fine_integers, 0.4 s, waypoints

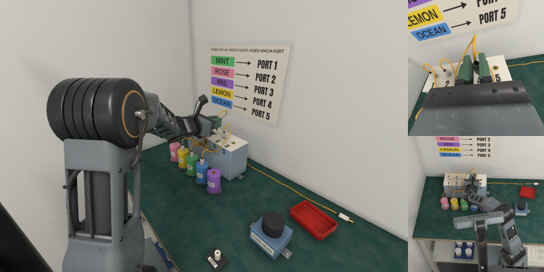R 537 275 248, 99 1 -14, 1 -100 -3, 15. Base. Camera 94 -205 530, 55 69 -47, 78 -63 -2
53707,27504,24771,-23470,271,-20442,1456,0,0,0

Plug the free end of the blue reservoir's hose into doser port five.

55306,26524,22288,-23385,-45,-20882,34,0,2,0
